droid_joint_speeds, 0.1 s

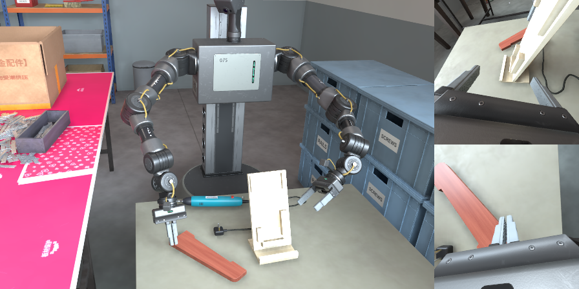R joints 74 34 -111 62 -30 -8 -71, 698 -348 51, 47 8 -88, 17 -99 0, 4. L joints 66 23 -75 45 -42 29 -168, 721 131 169, 29 -80 -52, -91 -6 -41, 110. Torso joints 446. Camera 1748 -425 918, -89 19 -43, 20 98 2

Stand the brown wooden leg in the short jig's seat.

[-0.09, 0.47, -0.08, 0.72, 0.70, -0.19, -0.54, 0.60, 0.00, -0.01, -0.01, -0.03, 0.00, 0.03, -0.01, 0.00, 0.000]
